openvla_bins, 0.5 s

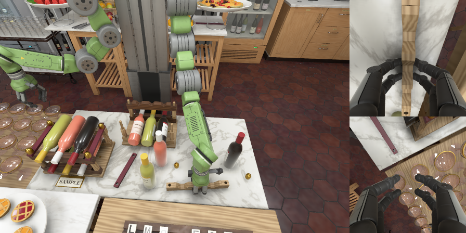R -698 -77 898, 0 69 73, -48 64 -60, 31, tips 18 -23 146, 18 24 146, -18 23 147, -18 -23 146. L 102 308 792, 0 69 72, 5 72 -69, 17, tips 18 17 145, 18 -16 145, -18 -17 145, -18 16 145. Base. Camera 809, 0 -69 -73

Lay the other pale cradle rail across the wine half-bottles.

128 128 128 128 128 128 62 128 128 128 128 128 128 128 128 128 128 128 128 128 94 92 128 128 128 4 128 128 128 128 128 128 128 128 128 128 128 128 128 128 128
